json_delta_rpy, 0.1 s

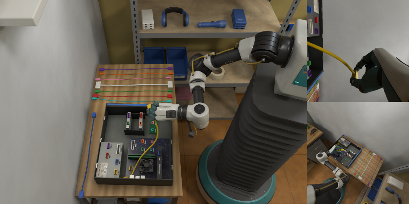R 258 -567 272, -44 -78 -45, 75 -60 29, 6, tips 17 32 124, 19 61 125, 7 45 63, -10 43 56, -22 42 50. Base. Camera 872 -341 1215, -56 -20 -81, -33 94 0

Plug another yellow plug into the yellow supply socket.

{"arm": {"position": {"x": 0.0, "y": 0.4, "z": 0.3}, "grip": 0.00}, "base": {"forward": 0.2, "left": -0.2, "turn_left": 0.0}}
